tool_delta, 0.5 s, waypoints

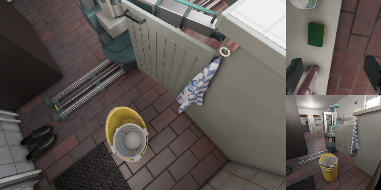R 398 751 426, 7 99 -10, -75 12 65, 92. Base. Camera 1173, -9 94 33, 99 10 0

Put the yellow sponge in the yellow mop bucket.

R458419692486497522500
